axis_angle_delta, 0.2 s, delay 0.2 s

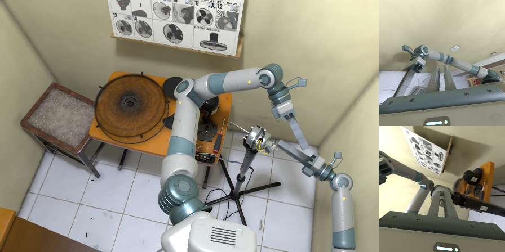R 539 253 994, -35 94 0, 14 5 -99, 13. L 522 170 1179, 0 -87 -49, -50 -43 75, 13. Base. Camera -13 -29 2259, 21 39 -90, 85 -52 -3

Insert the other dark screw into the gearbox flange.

right position: 1.3 -3.5 0.0; rotation: 0.39 0.03 0.92 0.2
left position: 0.0 -0.1 0.0
base: 0.0 0.0 0.0
